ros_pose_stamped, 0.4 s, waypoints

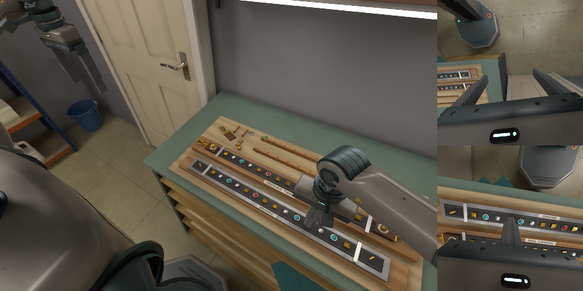R 428 -342 60, 0 1 -100, 7 100 1, 0. L 400 397 335, 0 0 -100, 0 100 0, 128. Base. Camera 118 -285 666, 54 39 -74, 51 -86 -8
right_pose: {position: {x: 0.4283, y: -0.3415, z: 0.0600}, orientation: {x: -0.034, y: -0.999, z: -0.003, w: 0.000}}
right_gripper: {position: 0.0000}
left_pose: {position: {x: 0.4003, y: 0.3968, z: 0.3354}, orientation: {x: -0.001, y: -1.000, z: 0.001, w: 0.001}}
left_gripper: {position: 0.1280}
base: {forward: 0.0000, left: 0.0000, turn_left: 0.000}

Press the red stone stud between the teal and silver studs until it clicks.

right_pose: {position: {x: 0.4283, y: -0.3436, z: 0.0383}, orientation: {x: -0.035, y: -0.999, z: -0.001, w: 0.000}}
left_pose: {position: {x: 0.4009, y: 0.3984, z: 0.3337}, orientation: {x: -0.001, y: -1.000, z: 0.002, w: 0.001}}
base: {forward: -0.0002, left: 0.0000, turn_left: 0.000}
